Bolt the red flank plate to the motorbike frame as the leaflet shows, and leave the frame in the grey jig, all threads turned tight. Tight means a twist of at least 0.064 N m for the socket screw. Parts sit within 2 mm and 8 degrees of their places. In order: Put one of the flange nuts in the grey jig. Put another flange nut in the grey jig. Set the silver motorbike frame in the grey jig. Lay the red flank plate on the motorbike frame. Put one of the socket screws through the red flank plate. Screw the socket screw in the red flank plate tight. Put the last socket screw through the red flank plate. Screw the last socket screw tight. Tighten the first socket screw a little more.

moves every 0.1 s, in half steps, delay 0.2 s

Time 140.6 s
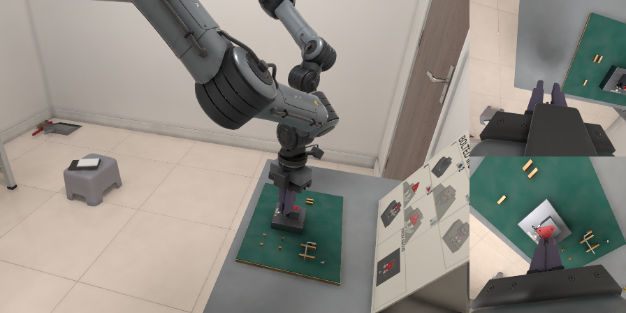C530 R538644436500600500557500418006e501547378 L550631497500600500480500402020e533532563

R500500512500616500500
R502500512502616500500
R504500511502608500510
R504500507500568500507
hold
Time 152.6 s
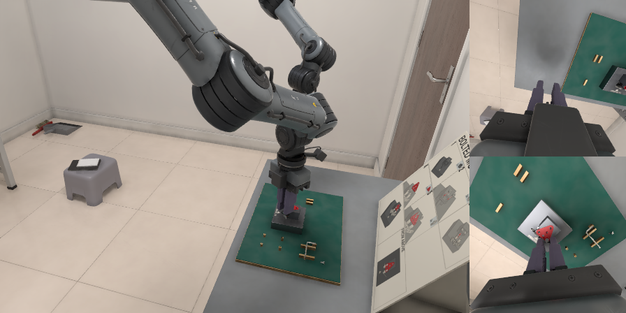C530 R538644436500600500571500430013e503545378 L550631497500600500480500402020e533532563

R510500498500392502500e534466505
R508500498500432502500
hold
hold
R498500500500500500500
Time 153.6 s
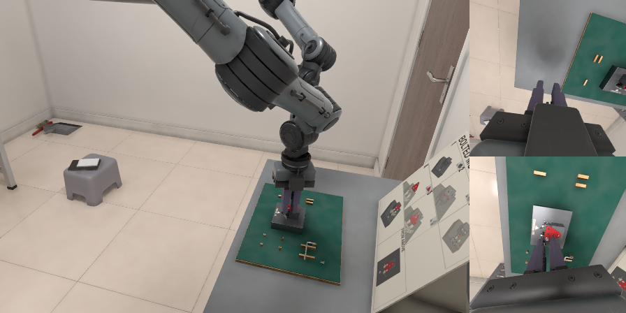C530 R540643435500600500600500508013e511537378 L550631497500600500480500402020e533532563

R490506500
R498508500
hold
R500502500
hold
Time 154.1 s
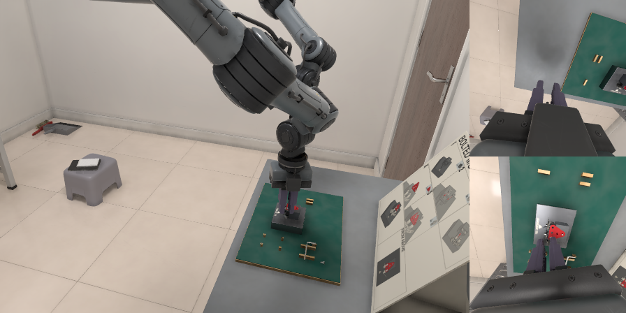C530 R538643435500600500600500508013e510537377 L551631497500600500480500402020e533532563

hold
R504492491500516500517
R510486481500532500500
R517492472500552500500
R518504470500568500500
R518510468500574500500
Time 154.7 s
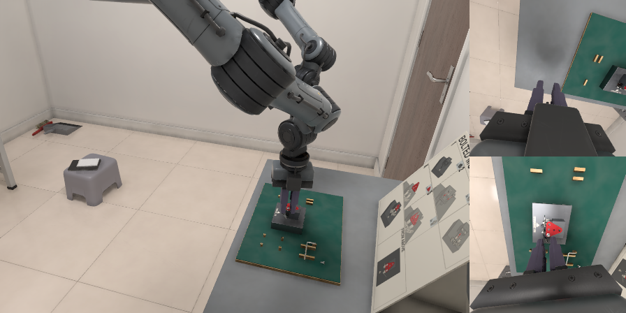C530 R540642432500600500600500491027e509538374 L551631497500600500480500402020e533532563

R519510465500574500500
R521510465500576500500
R522510467500576498500
R520510467500574498500
R520510467500574500500
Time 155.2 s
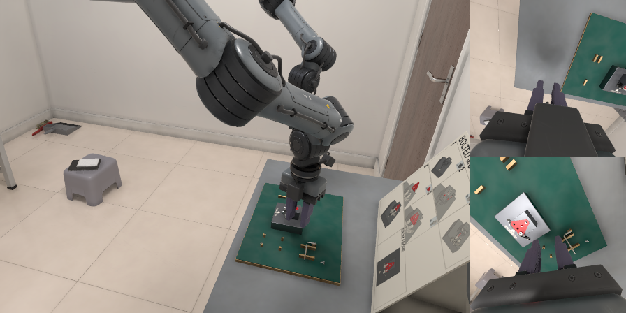C530 R545644424500600500574500433030e504541371 L551631497500600500480500402020e533532563

R519510465500576500500
R520510467500576500500
R519512465500574500500
R522510467500574500500
R520510467500574500500
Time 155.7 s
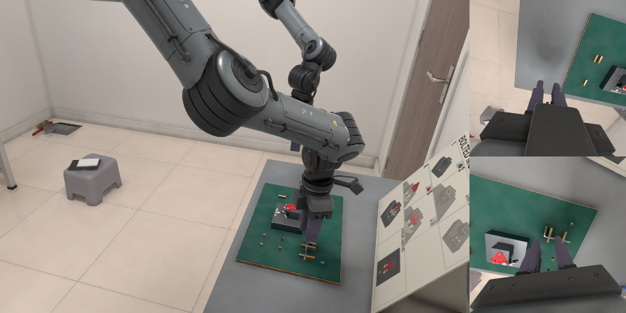C530 R550647415500600500510500401030e500544371 L551631497500600500480500402020e533532563

R520510467500574498500
R518510470498568498500
R517508472500560500500
R511504483500540500500
R504502491500520500500
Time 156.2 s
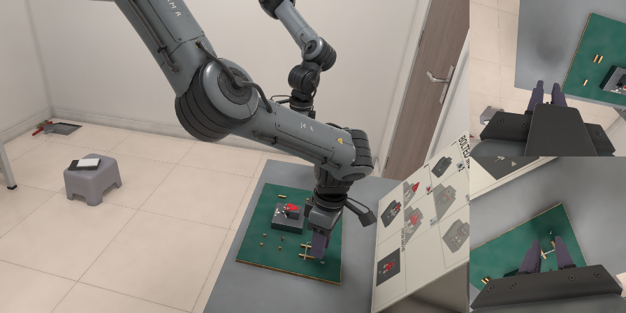C530 R556650406500600500444500417030e497547372 L550631497500600500480500402020e533532563

R504500497500508500500
R502500498
hold
hold
R510510490500480500484
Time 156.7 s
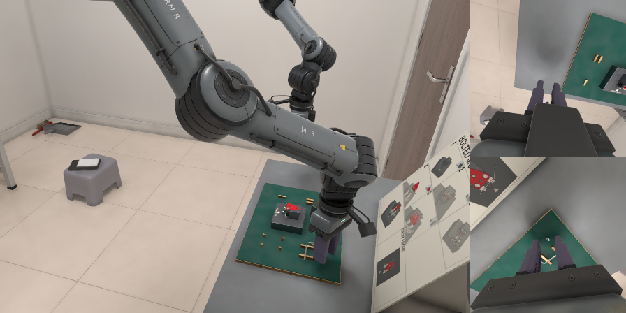C530 R557650403500600500428500431030e497548373 L551631497500600500480500402020e533532563

R521518483500464500500
R518518488500474498500
R505518497500490498500
R498516498
R500512500
